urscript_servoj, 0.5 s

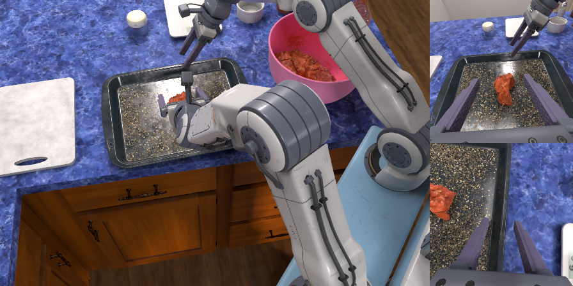R joints 14 54 66 35 51 98, 903 -231 58, 34 37 -87, 74 -67 0, 46. L joints -17 26 122 136 30 26, 781 -57 144, 64 -56 -53, -66 -75 0, 80. Torso joints 732. Camera 348 422 905, 31 -45 -83, -82 -57 0
servoj([0.2457, 0.9436, 1.1440, 0.6035, 0.8825, 1.7124]) # right
rq_move(110) # right
servoj([-0.2997, 0.4451, 2.1212, 2.3770, 0.5198, 0.4604]) # left
rq_move(0) # left
set_torso([0.732])

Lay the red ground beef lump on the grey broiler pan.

servoj([0.2748, 0.7996, 1.0673, 0.5278, 1.0834, 1.8273]) # right
rq_move(1) # right
servoj([-0.2993, 0.4367, 2.1193, 2.3631, 0.5123, 0.4756]) # left
